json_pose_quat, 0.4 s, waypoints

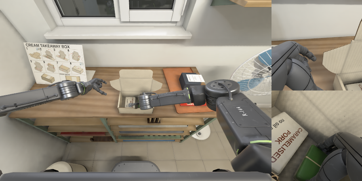R 501 -38 791, 0 0 -100, 100 -2 0, 72, tips 12 -3 105, 18 83 106, 3 80 105, -11 81 102, -24 85 88. L 519 178 933, 11 -66 -74, -99 -16 0, 48, tips 13 2 104, 12 -81 105, 5 -37 63, -8 -34 55, -18 -32 50. Base. Head 0 52. Camera 130 1 1403, 62 0 -78, 0 -100 0
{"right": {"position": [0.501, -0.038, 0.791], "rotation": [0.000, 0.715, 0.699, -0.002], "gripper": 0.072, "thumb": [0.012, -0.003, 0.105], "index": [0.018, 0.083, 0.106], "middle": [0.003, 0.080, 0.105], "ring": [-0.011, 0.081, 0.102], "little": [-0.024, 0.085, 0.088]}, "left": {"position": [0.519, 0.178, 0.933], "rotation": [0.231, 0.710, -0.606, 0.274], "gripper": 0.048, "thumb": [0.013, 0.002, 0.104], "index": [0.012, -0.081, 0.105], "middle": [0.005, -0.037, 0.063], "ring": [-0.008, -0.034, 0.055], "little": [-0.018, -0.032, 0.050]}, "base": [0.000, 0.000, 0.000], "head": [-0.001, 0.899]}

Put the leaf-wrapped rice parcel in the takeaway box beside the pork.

{"right": {"position": [0.501, -0.039, 0.788], "rotation": [0.001, 0.715, 0.699, -0.002], "gripper": 0.057, "thumb": [0.012, 0.019, 0.106], "index": [0.017, 0.076, 0.108], "middle": [0.003, 0.073, 0.105], "ring": [-0.010, 0.076, 0.103]}, "left": {"thumb": [0.013, 0.003, 0.104], "little": [-0.018, -0.032, 0.049]}}
